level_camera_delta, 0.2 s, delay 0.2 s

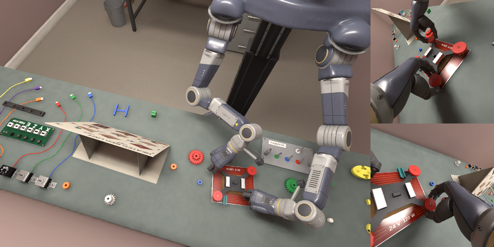R 181 874 248, 0 100 0, -85 0 -53, 35, tips 16 21 124, 24 71 125, 6 72 125, -10 42 56, -22 42 51. L 316 875 108, -1 100 0, 88 0 -48, 35, tips 16 -22 124, 24 -73 125, 7 -72 125, -10 -42 56, -22 -42 51. Base. Camera 921, 3 88 47, 100 -3 0

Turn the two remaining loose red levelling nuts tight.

R499500500500494500503t500498500i500502500m500502500r500500500l500500500 L501499501500494499503t500502500i500498500m500498500r500500500l500500500
